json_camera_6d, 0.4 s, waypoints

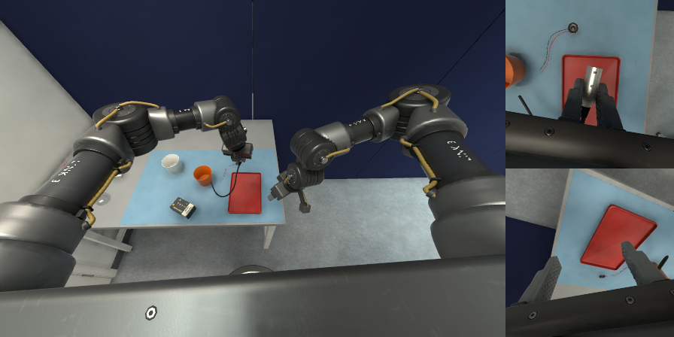R 103 88 640, -17 35 92, -83 46 -33, 82. L -51 -42 735, 6 32 95, 98 16 -12, 17. Base. Camera 1588, 0 -59 -81
{"right": {"position": [0.103, 0.088, 0.640], "rotation": [0.537, 0.815, -0.216, -0.826, 0.457, -0.329], "gripper": 0.082}, "left": {"position": [-0.051, -0.042, 0.735], "rotation": [0.185, -0.936, 0.301, 0.981, 0.157, -0.115], "gripper": 0.017}, "base": [0.000, 0.000, 0.000]}

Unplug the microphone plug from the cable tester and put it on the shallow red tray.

{"right": {"position": [0.102, 0.088, 0.639], "rotation": [0.537, 0.815, -0.216, -0.826, 0.458, -0.328], "gripper": 0.082}, "left": {"position": [-0.053, -0.042, 0.735], "rotation": [0.185, -0.936, 0.300, 0.981, 0.156, -0.115], "gripper": 0.000}, "base": [0.000, 0.000, -0.171]}
